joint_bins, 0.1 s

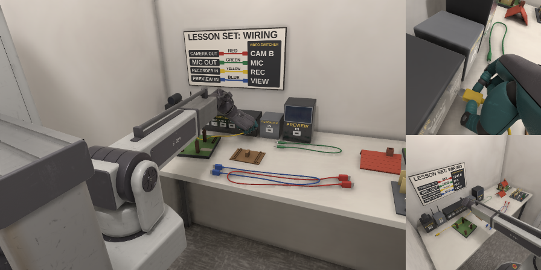R joints -11 87 168 -37 -69 110, 796 39 39, 40 12 -91, 15 -99 -7, 0, tips 17 34 105, 19 61 105, 7 33 70, -8 29 64, -17 31 56. Torso joints 580. Base. Camera -276 -492 596, 73 54 -43, 56 -82 -8

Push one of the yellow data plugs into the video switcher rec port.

129 127 127 129 132 129 0 128 128 128 128 128 128 128 128 128 128 128 128 128 128 128 128 128 128 128
